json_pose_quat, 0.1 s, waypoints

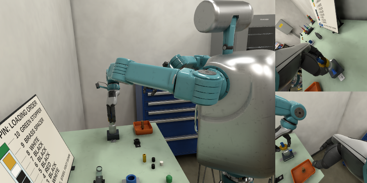R 474 -11 194, 11 54 -84, 98 -21 0, 32, tips 15 14 125, 15 79 126, 6 43 74. L 539 210 106, 0 0 -100, 69 -72 0, 34, tips 15 -22 124, 21 -72 125, 4 -71 125. Base. Camera -155 836 493, 62 -74 -27, -77 -63 -4
{"right": {"position": [0.474, -0.011, 0.194], "rotation": [0.181, -0.745, -0.602, -0.223], "gripper": 0.032, "thumb": [0.015, 0.014, 0.125], "index": [0.015, 0.079, 0.126], "middle": [0.006, 0.043, 0.074]}, "left": {"position": [0.539, 0.210, 0.106], "rotation": [0.000, 0.928, 0.373, 0.000], "gripper": 0.034, "thumb": [0.015, -0.022, 0.124], "index": [0.021, -0.072, 0.125], "middle": [0.004, -0.071, 0.125]}, "base": [0.000, 0.000, 0.000]}

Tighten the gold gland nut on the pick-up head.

{"right": {"rotation": [0.180, -0.743, -0.605, -0.223], "gripper": 0.033, "middle": [0.006, 0.044, 0.073]}, "left": {"position": [0.539, 0.211, 0.106], "rotation": [0.000, 0.930, 0.367, 0.001], "gripper": 0.016, "thumb": [0.017, -0.041, 0.120], "index": [0.020, -0.061, 0.122], "middle": [0.004, -0.068, 0.124]}}
